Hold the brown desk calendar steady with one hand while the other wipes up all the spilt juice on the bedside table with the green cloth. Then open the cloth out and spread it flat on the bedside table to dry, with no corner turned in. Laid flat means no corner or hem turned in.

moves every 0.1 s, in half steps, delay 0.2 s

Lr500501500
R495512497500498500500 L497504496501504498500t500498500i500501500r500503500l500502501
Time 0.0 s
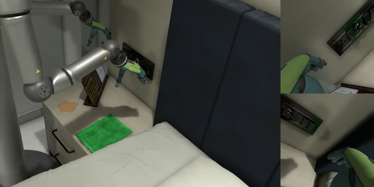C537 R502705540500600500588500547096t515488623i521606624m504606625r487607622l472604602e425664464 L460704625500600501412500453096t515512623i521394624m504394625r487393622l472396602e354656607

R486530493500496500500 L493512492500512496500t500492502i500504501m500502500r500506500l500504502
R479546488500492500500 L486520489501518494500t500498501i500502501m500503500r500502500l500501501
R476554486500490500500 L485522486502520492500t500497501i500504501m500505500r500504500l500501501
R470560483500490500500 L485524484501522489500t500496500i500506500m500505500r500505500
R469562485500490500500 L483526485501524489500t500495500m500505500l500502501
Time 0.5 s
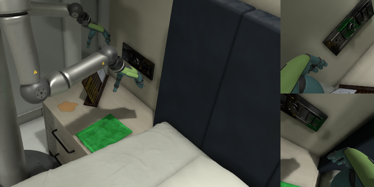C537 R499712538500600500586500551096t515488623i521606624m504606625r487607622l472604602e423664462 L458707623503600501408504462096t515508624i521397625m504396625r487398622l472398604e350656608

R468566484500490500500 L481528484501526489500t500496500i500504500m500505500r500505500l500504502
R470566483501490498500 L483526485501524489500t500496500i500504500m500505500r500505500l500504502
R468566483501490498500 L483526485501524489500t500496500i500506500m500505500r500505500l500505502
R467568482500490500500 L483526485501526489500t500496500m500505500r500505500l500505502
R468568483500490500500 L485524486501526489500t500496500i500505500m500505500r500505500l500503501
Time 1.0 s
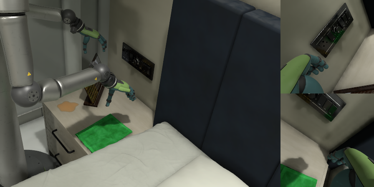C537 R491729533500600500581500559096t515488623i521606624m504606625r487607622l472604602e417663456 L454714618513599501402513483081t515501625i521406625m504404625r488406622l472404606e342656611

R468568483500488500500 L488522488501526489500t500496500i500505500m500505500r500505500l500504502
R470564483500488500500 L487524489501524489500t500496500i500505500m500505500r500505500l500506501
R472560484500490500500 L487528489500520491500t500495500i500505500m500505500r500505500l500506501
R476554486500492500500 L487532489501516494500i500505500m500505500r500505500l500506500
R477550487500492500500 L489534490500512496500t500496500i500505500m500505500r500505500l500504500
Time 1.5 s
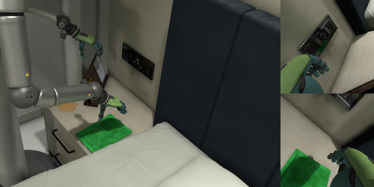C537 R482747529500600500574500567096t515488623i521606624m504606625r487607622l472604602e416662453 L451721614523597498403523507066t515495625i521414625m504412625r488414621l472413609e338651619

R483540490500494500500 L492536494499506497500t500496500i500505500m500505500r500505500l500505500
R486530493500496500500 L495536496501502498500t500496500i500505500m500505500r500504500
R490518497 L499526497t500496500i500503500m500505500r500503500
R496508498500498500500 L500512500t500496500
L500502500t500496500
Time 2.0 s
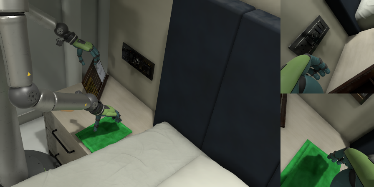C537 R477758526500600500571500571096t515488623i521606624m504606625r487607622l472604602e416662454 L449730612526597497404526514052t515489625i521422625m504420625r488421622l472420609e341648624

R500500500 Lt500495500i500503500m500501500
Lt500498500i501500500
R498502499 L500508500i500499500
R498508499 L501520498i500501500
R498512499 L503530499t500498500i500501500r500503500l500504500
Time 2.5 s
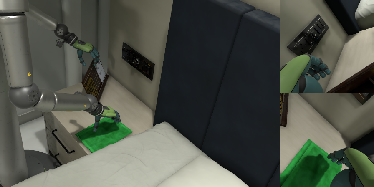C537 R477759526500600500570500571096t515488623i521606624m504606625r487607622l472604602e417663454 L449731612526597497404526514045t515483625i521424625m504423625r488422622l472420609e342647624

R499512502 L503532499t500494499i500503500m500502500r500506500l500507500
R500512500 L502530501t500497500m500503500r500502500l500502500
R500512500 L501528503t500496500i500505500m500505500r500504500l500503500
R500510500 L501518503t500497500i500505500m500505500r500505500l500505500
R500512500 Lt500496500i500505500m500505500
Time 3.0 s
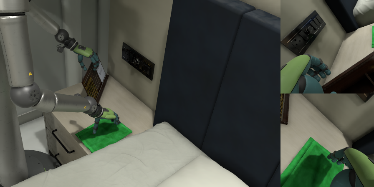C537 R476762526500600500570500571096t515488623i521606624m504606625r487607622l472604602e417663455 L449739612526597496404526514039t515480624i521426625m504425625r488426622l472424609e351643626

R500512500 Lt500496500i500505500m500505500r500505500l501505500
R498512499 Lt499496500i500505500m500505500r500505500l501505500
R497512501 Lt499496500i500505500m500505500r500505500l500505500
R497512501 Lt500496500i500505500m500505500r500505500l500505500
R500510500 Lt500491500i500505500m500505500r500505500l500505500
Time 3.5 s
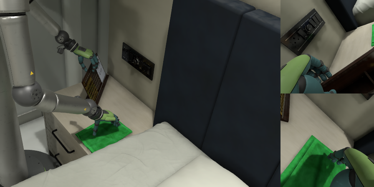C537 R476765525500600500570500571096t515488623i521606624m504606625r487607622l472604602e418663457 L449741612526597496404526514025t515474624i521434625m504433625r488434622l473433609e355641627

R500510500 Lt500496500i500505500m500505500r500505500l500505500
R497512501 Lt500496500i500505500m500505500r500505500l500505500
R497510501 Lt500496500i500505500m500505500r500505500l500505500
R500508500 Li500506500m500505500r500505500l500505500
R500508500 Lt500495500i500500499m500505500r500505500l500506500
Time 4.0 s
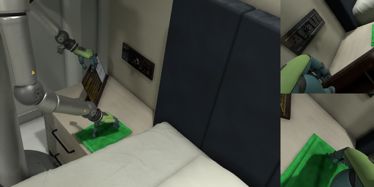C537 R476768526500600500570500571096t515488623i521606624m504606625r487607622l472604602e418664460 L449740612526597496404526514011t515467624i521441626m504441625r488442622l472441609e355641627

R500506500 Lt500495500m500506500r500505500
Lt500498499i500503499m500501499r500501500l501504500
Lt500494497i500506499m500501498r500502499
R500500500 Lt501490496i499508499m500502498r500503499
Lt501488496r500503499
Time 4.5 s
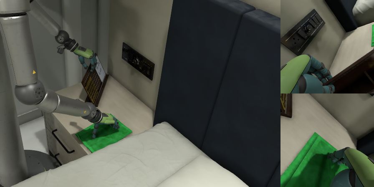C537 R476770526500600500570500571096t515488623i521606624m504606625r487607622l472604602e419664461 L449740612526597496404526514004t515464625i521444625m504445626r487446622l472448609e355641627

R500502500 Lm500503499
R500506500 Li500506498
R497508501500498500500 Lr501503499
R496506500500494500500
R493506501500488500500
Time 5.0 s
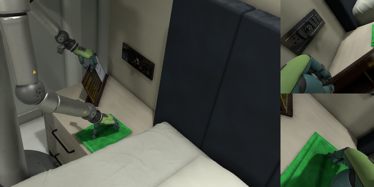C537 R475770526500600500570500572096t515488623i521606624m504606625r487607622l472604602e419664461 L449740612526597496404526514002t515463624i521446626m504445625r487447622l473449609e355641627

R490506502500482500500
R488506503499478502500
R483506503499474502500
R481506502499472502500
R479506501499468502500
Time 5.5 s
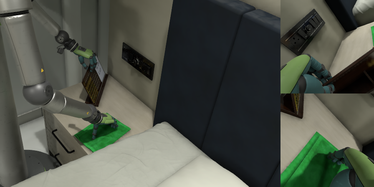C537 R474771527501600500559499581096t515488623i521606624m503607625r487607622l472604602e426662459 L449740612526597496404526514002t515463624i521446626m504446625r488447622l473449609e355641627

R479506503499468502500m501499501
R478506500499466502500
R478506500499466502500m501498501
R479508499499468502500 Li499507497m500502499
R478506500496468503500t501500500
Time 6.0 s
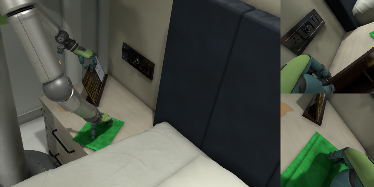C537 R469771528501600501533499594096t514488623i521606624m503607625r487607622l472604602e443656457 L449740612526597496404526514002t515463624i521446626m504446625r488447622l473449609e355641627

R478506500496466503500i501499500m502498500
R478506500499466502500
R478506500499466502500t502500500
R477506502496466503500
R477506502496466503500t502501501m501499501
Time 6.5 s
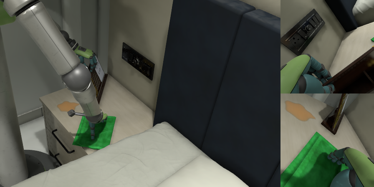C537 R465771529501600501504499600096t515487623i521605624m504606625r487607622l472604602e457649464 L449740612526597496404526514002t515463624i521446625m504446625r488447622l473449609e355641627

R477506502497466501500t501502501
R479506503497466501500
R476506504497466501500m501500501
R478506505497466501500t500503501 Lt500490497m500501500
R479506503497466501500
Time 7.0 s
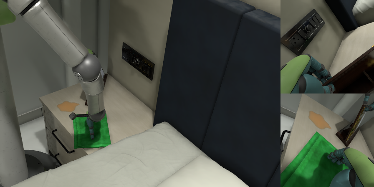C537 R460771530500600501474499596096t516487623i521605624m504605625r487607622l472604602e464646474 L449740612526597496404526514002t515463624i521446625m504446625r488448622l473449609e355641627

R479506503497466501500i500499500
R479506503497466501500t499503501i500498501
R480506504497470501500i500496501
R481506502497474501500i500495501m501500500
R484506501496476500500i500495501
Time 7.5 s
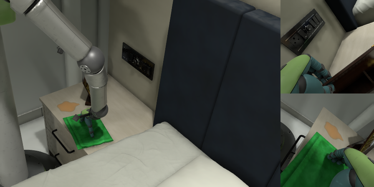C537 R455771531500600501447499585096t516487623i521605624m504606625r487607622l472604602e467644484 L449740612526597496404526514002t515463624i521446625m504445625r488448622l473449609e355641627

R488506501496484500500i500496501m501501500
R493506501498492499500i500495502
R495506497i500495502
R495506497t499502500i500495501
Ri500495501m501502501
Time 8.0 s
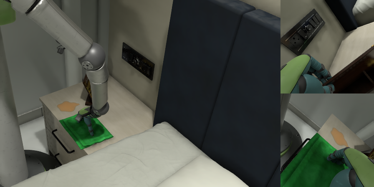C537 R453771532500600501436499577096t516488623i521600626m504605625r487607622l472604602e467643489 L449740612526597496404526514002t515463624i521446625m504445625r488448622l473449609e355641627

Rm500502500
hold
Ri501496501m500502500
Rt500501500
Rm500502500
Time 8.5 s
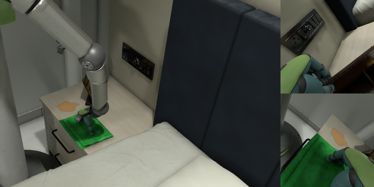C537 R453771532499600501436499577096t515489623i520599626m504606625r487607622l472604602e467643489 L449740612526597496404526514002t515463624i521446625m504445625r488448622l473449609e355641627

Lt499490497i500508497r500502499
hold
Rt501501500
Rt501502500i501496501
Rt501503501
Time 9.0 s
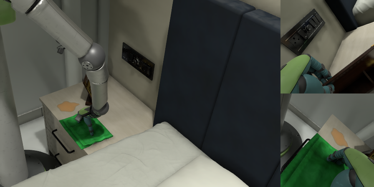C537 R453771532499600501436499577096t515489623i520599626m504607625r487607622l472604602e467643489 L449740612526597496404526514002t515463624i521446625m504446625r488448622l473449609e355641627

hold
hold
Rt501502500
Ri502496501
Rm499501500
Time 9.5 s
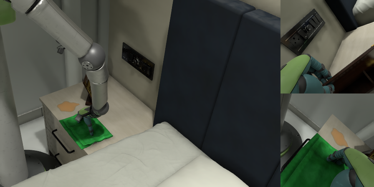C537 R453771532499600501436499577096t515490623i520599626m504607625r487607622l472604602e467643489 L449740612526597496404526514002t515463624i521446625m504446625r488448622l473449609e355641627

hold
hold
Rt500502501
hold
hold
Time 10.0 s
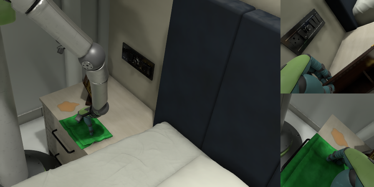C537 R453771532499600501436499577096t516491623i521599626m504607625r487607622l472604602e467643489 L449740612526597496404526514002t515463624i521446625m504446625r488448622l473449609e355641627

Rt501501500
Ri501497501
Rm499500499
Ri500497500
hold
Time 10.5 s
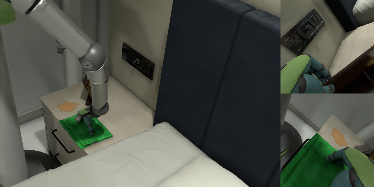C537 R453771532499600501436499577096t516491623i521599626m504607625r487607622l472604602e467643489 L449740612526597496404526514002t515463624i521446625m504446625r488448622l473449609e355641627

Ri500498500
Rm500501501
Ri501496501
hold
hold
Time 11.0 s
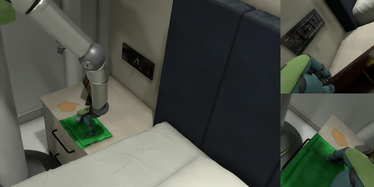C537 R453771532500600501436499576096t516491623i521599626m504607625r487607622l472604602e467643489 L449740612526597496404526514002t515463624i521446625m504446625r488448622l473449609e355641627

Ri501495501
hold
Rt500502501i500494502
Ri500493502m500501500
hold
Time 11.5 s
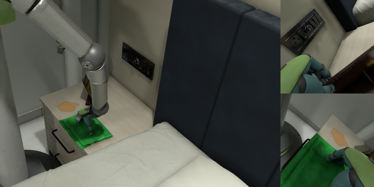C537 R453771532499600501436499576096t516491623i521598626m504606625r487607622l472604602e467643489 L449740612526597496404526514002t515463624i521446625m504446625r488448622l473449609e355641627

Rt500501500i501494501
Ri501495501
Ri501496501
hold
hold
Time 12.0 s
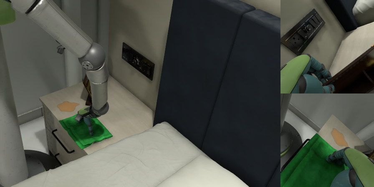C537 R453771532499600501436499577096t515491623i521598626m504606625r487607622l472604602e467643489 L449740612526597496404526514002t515463624i521446625m504446625r488448622l473449609e355641627

Ri500497500
Rm501501500
Ri500498500
hold
hold
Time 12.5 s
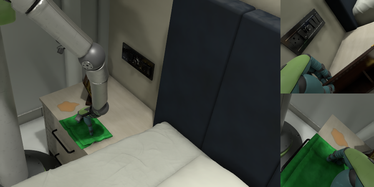C537 R453771532499600501436499577096t515491623i521599626m504606625r487607622l472604602e467643489 L449740612526597496404526514002t515463624i521446625m504446625r488448622l473449609e355641627

R492506507498498499500i501496501m500501500
R482506518496496498500
R475506530496494498500i500497501
R469506536t501501500i500498501
R470506534496496498500
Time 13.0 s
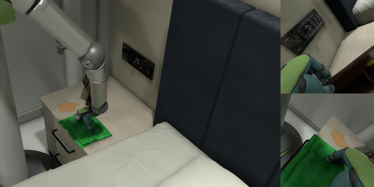C537 R451771534500600500434499575095t515491623i521596626m505605625r487607622l472604602e467643490 L449740612526597496404526514002t515463624i521446625m504446625r488448622l473449609e355641627

R468506534m499503500
R472506531496498498500i501500500
R473506529i501502499m499504500
R476506526t500501500i501503499
R475506528i501503499
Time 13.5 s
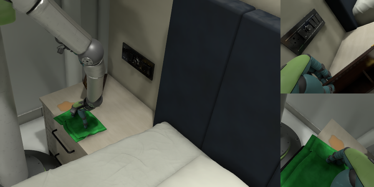C537 R444770543499600500432500574094t516492623i521595627m504605626r487607622l472604602e465644497 L449740612526597496404526514002t515463624i521446625m504446625r488448622l473449609e355641627

R475504528t499500500
R475504528m499503499
R475506528
R476506526i500499500
R474504525
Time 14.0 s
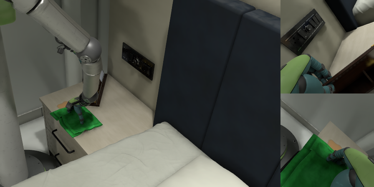C537 R438770550500600499432500574096t516491623i521599626m504607625r487607622l472604602e462645502 L449740612526597496404526514002t515463624i521446625m504446625r488448622l473449609e355641627

R474506525i500498501
R475506528i500497501m500503500
R475504528
R474506527i500499500
R473506529
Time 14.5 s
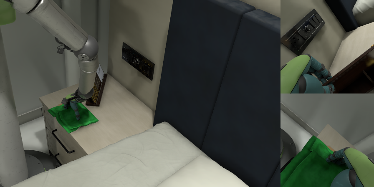C537 R432770557500600500432500574094t515491623i521596627m504605625r487607622l472604602e459646507 L449740612526597496404526514002t515463624i521446625m504446625r488448622l473449609e355641627

R474504527498500499500m499505500
R474504527
R475506528
R473506529m499506499
R474504527
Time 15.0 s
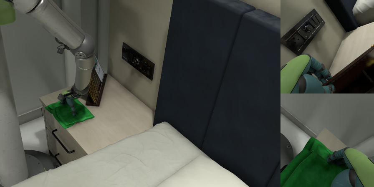C537 R426770564500600500432500574094t515491623i520595626m504605626r488607622l472604602e455647512 L449740612526597496404526514002t515463624i521446625m504446625r488448622l473449609e355641627

R474504527
R474504527i501500500m500507499
R474504527
R475504524
R478506518
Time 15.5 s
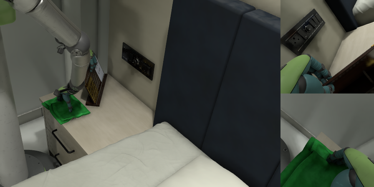C537 R421770571500600500432500574094t515491623i520595626m504606626r488607622l472604602e450648517 L449740612526597496404526514002t515463624i521446625m504446625r488448622l473449609e355641627

R480504508
R483504498i501499501
R488506488
R493506481t500498500i501499500
R501506476t500497500i502499500
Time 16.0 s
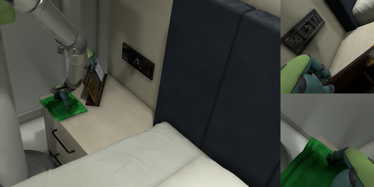C537 R417770573500600500433500574096t515491623i520597627m504608625r488607622l472604602e447648520 L449740612526597496404526514002t515463624i521446625m504446625r488448622l473449609e355641627

R508506475t500497500m500501499
R516506472t500498500m500499500
R521506470t501499500m500498500
R527506466i500495501m500497501
R530506466t501500500m500496501 Lt499491497i499509497r500501500
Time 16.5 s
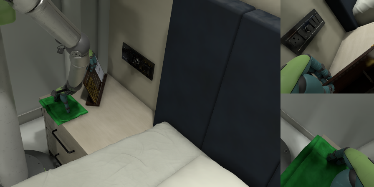C537 R419771568499600500432500574096t515489623i522601625m504612624r488607622l472604602e450648516 L449740612526597496404526514002t515463624i521446625m504446625r488448622l473449609e355641627

R531506464i500494501m500495501
R531506464t501501499i499493501m500494501
R532506462m500494501
R529508463t500501500i499493502m500494501
R532508462t500501501
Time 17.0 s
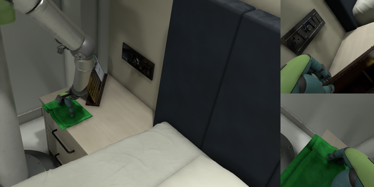C537 R426771560499600500432500574096t516490623i521599626m504609624r488607622l472604602e456647510 L449740612526597496404526514002t515463624i521446626m504446625r487448622l473449609e355641627

R537506460i500492502
R541508457m501494501
R541508456i500493501m501495501
R542508454
R542508454t500500499
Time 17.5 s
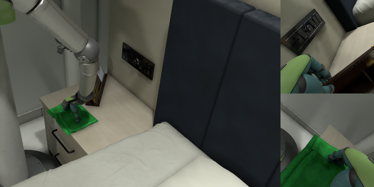C537 R434771551499600500432499574095t516492624i521598626m504607625r488607622l472604602e460646503 L449740612526597496404526514002t515463624i521446626m504446625r487448622l473449609e355641627

R542508454m500496501
R544508455
R544508459i499495501m500496502
R543508465t500500501
R543508470i499494501
